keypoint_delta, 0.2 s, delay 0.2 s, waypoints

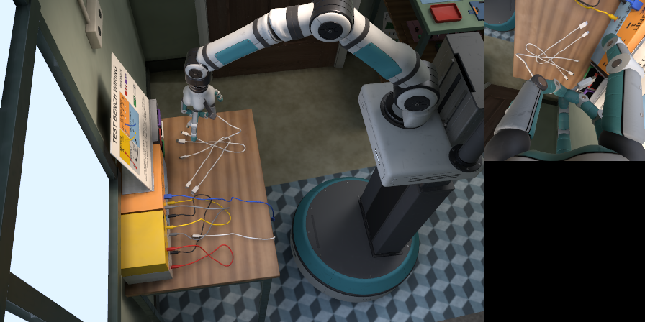R -146 1283 913, -6 100 0, -89 -6 45, 0, tips 0 -7 136, 89 -29 145, 6 2 132, -5 5 136, -89 -29 145. Base. Camera 2360, 0 87 50, 100 0 0

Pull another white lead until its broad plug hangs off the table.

R512460503499501502488499499t500515485i500500500m491494491r511487487l499500500 B500500500
